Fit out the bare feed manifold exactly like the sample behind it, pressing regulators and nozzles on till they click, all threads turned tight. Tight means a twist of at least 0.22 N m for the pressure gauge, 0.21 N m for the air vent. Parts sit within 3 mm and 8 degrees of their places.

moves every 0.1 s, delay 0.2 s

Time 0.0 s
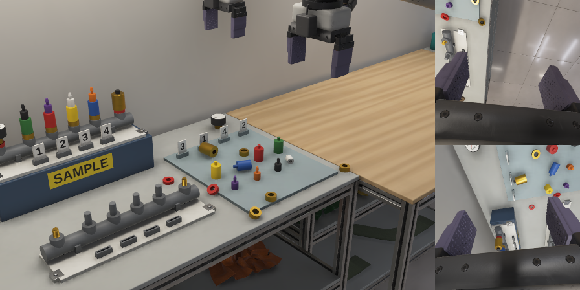C526 R499591591500600500564500423094e540533661 L541583494500600500563500423094e617544464

hold
R507498495 L507499494
R519495487 L517497485500501500500
R532492479 L528495474500502500500
R540490473 L534493468500502500500
R543488471 L538492465500502500500
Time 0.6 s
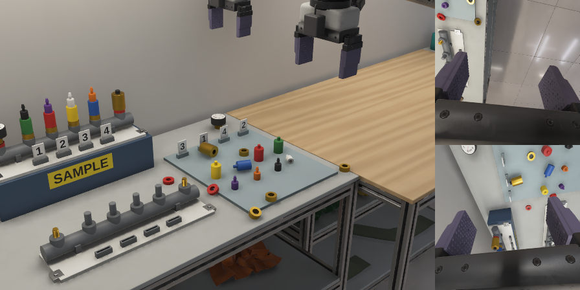C526 R502590589500600500563500423094e541534660 L544582491500600500563500422094e620544461

R544487470 L539492465500503499500
R544488470 L539492465500503499500
R544488470 L539491464500502500500e541492471
R544488469 L540492464500502500500
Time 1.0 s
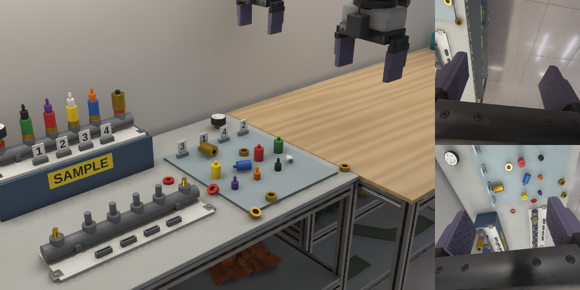C526 R522585576499600500564501423094e541539657 L562579476500600500560500420094e635545449

R544487469e491514470 L540492464500503500500
R544487470e483504467 L539492465500503500500
R543487471e480500463 L538492465500502499500
R544488470e481500457 L539492464500502499500
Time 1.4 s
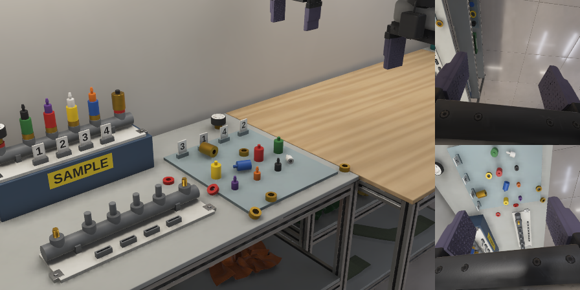C526 R541579563499600500563501423094e540548645 L579575460500600500557500417094e654541438

R545488470e481499452 L539491464500503500500
R545488470e482497446 L539491464500503500500
R544487470e484495441 L539492464500502500500
R542487470e487492438 L538492465500502500500
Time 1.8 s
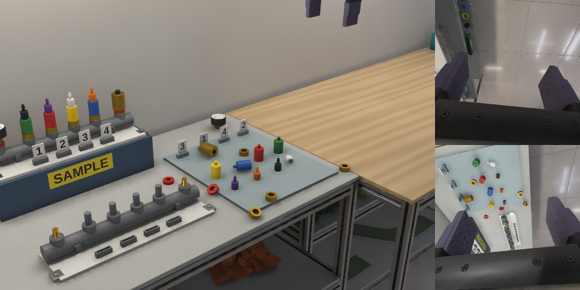C526 R560574551499600500563501423094e532548627 L595571445500600500553500415094e672536431

R541489472e489487438 L536493467500502500500
R537490475e491483443 L532494471500502499500
R532491479e494481449 L527494476500502499500
R525493483e496481458 L521495481
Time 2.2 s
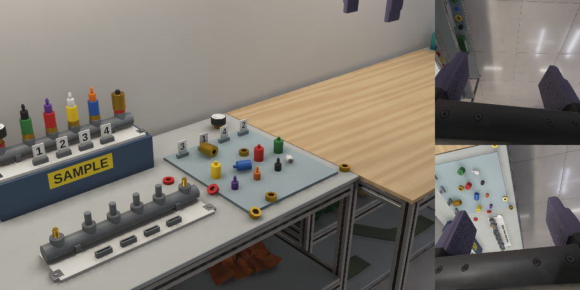C526 R577569539499600500563501423094e526545602 L611568431500600500551500414094e691528428

R518495488e497483469 L516497486500501500500
R511497493e498488482 L510498491
R505498497
hold
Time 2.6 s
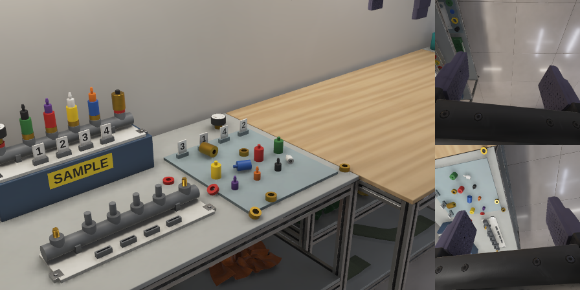C526 R586567533499600500563501423094e524537583 L619567424500600500549500413094e700522428

R499500500
hold
B500500498
B502500493
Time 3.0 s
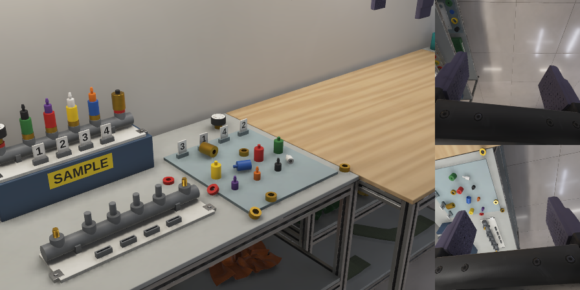C526 R587566532500600500563500423094e524536581 L620566423500600500549500413094e701521428

B503500485
B505500477
B507500469
B509500462
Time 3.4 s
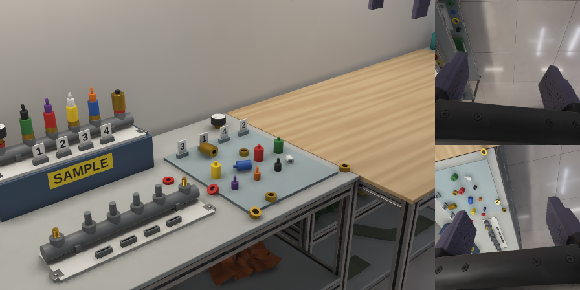C526 R586566533500600500561500421094e524536584 L615566424500600500546500411094e698521426

B510501455
B511501449
B513502443
B515503437
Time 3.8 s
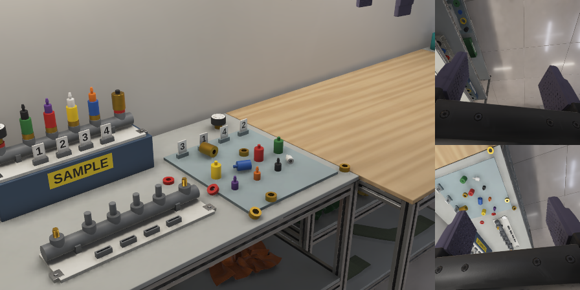C526 R580566539500600500551500414094e524536595 L596566426500600500536500407094e680522420

B517503431
B518504427
B518506423
B519508420
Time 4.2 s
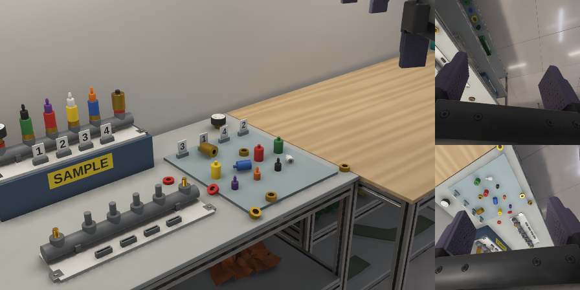C526 R571566548500600500534500406094e527536612 L565566434500600500517500402094e649521412

B520509417
B520510415
B520512414
B519513414
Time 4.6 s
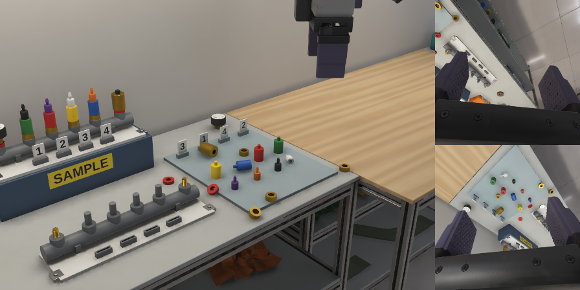C526 R564566557500600500514500401094e536536632 L536566447500600500497500400094e607522409

B518514413
B517515414
B516516416
B514517419
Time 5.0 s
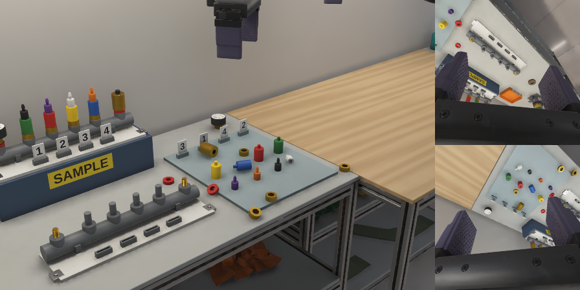C526 R559566570500600500486500401094e551536648 L501566473500600500469500405094e564522414

B512516422
B511516424
B509515429
B507514434
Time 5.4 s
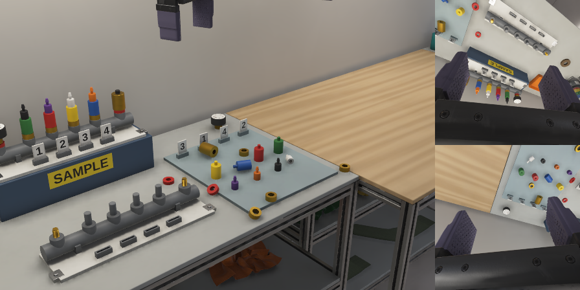C526 R560566580500600500463500407094e570536658 L480566499500600500447500415094e527522428

B506513439
B505512444
B503510451
B502509459
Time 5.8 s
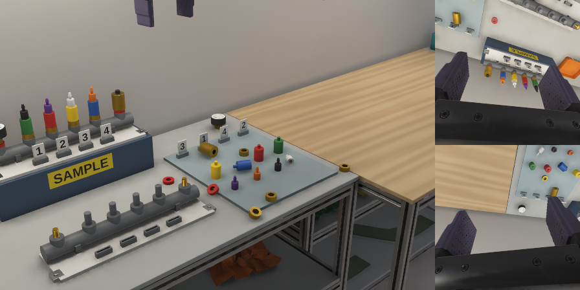C526 R563566586500600500446500416094e589536661 L469566522500600500432500427094e501522444

B502507466
B502506472
B501504480
B500502488
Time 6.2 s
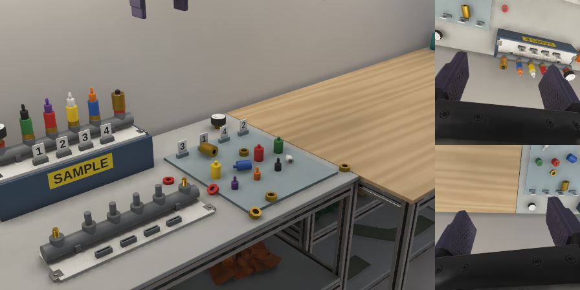C526 R566566589500600500436500423094e601536661 L466566537500600500424500435094e487522457

hold
hold
hold
hold
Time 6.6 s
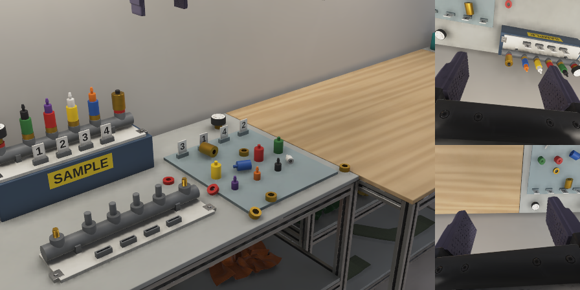C526 R567566590500600500434500425094e606536660 L465566541500600500422500438094e483522461

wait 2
R500503500e500503500 L500503500e500503500
R500509500e500509500 L500509500e500509500
R500515500e500515500 L500515500e500515500
R500520500e500520500 L500520500e500520500
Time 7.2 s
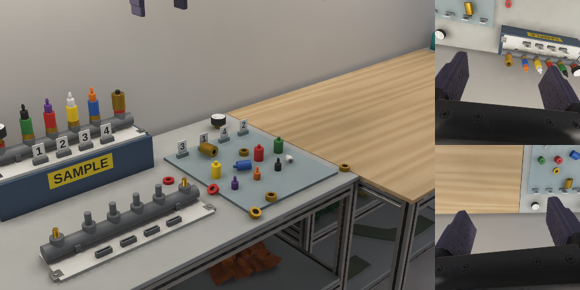C526 R567567590500600500434500425094e606536660 L465567540500600500422500437094e483522461

R500525500e501523500 L500525500e500523500
R500528500e502525500 L500528500e501524500
R500524500e501523500 L500525500e500523500
R500523500e501523500 L500522500e500522500
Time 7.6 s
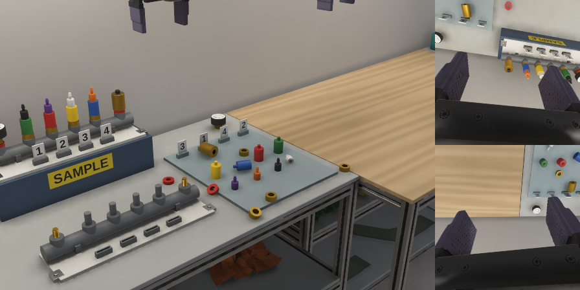C526 R567577590500600500434500425094e606544660 L465577540500600500422500437094e483530461

R500522500e500522500 L500521500e500522500
R500522500e500522500 L500522500e500522500
R500520500e499521500 L500521500e500521500
R500521500e500521500 L500520500e500521500
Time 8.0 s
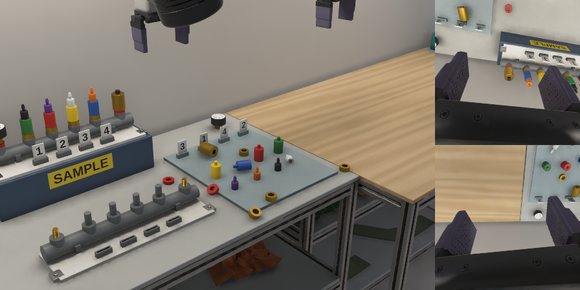C526 R567587590500600500434500425094e606554660 L465587540500600500422500437094e483539461

R500521500e500521500 L500520500e500521500
R500521500e500522500 L500522500e500522500
R500521500e500522500 L500522500e500522500
R500522500e500522500 L500521500e500522500
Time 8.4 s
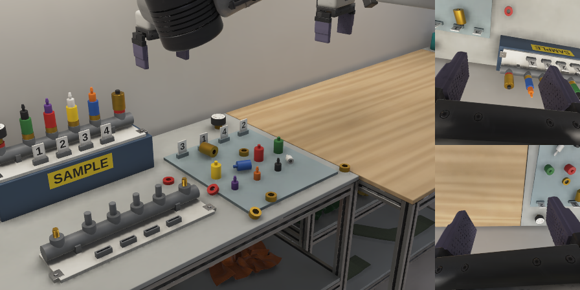C526 R567596590500600500434500425094e606563660 L465596540500600500422500437094e483548461

R500522500e500522500 L500521500e500522500
R500521500e500522500 L500521500e500522500
R500520500e500521500 L500521500e500521500
R500519500e499520500 L500520500e500520500
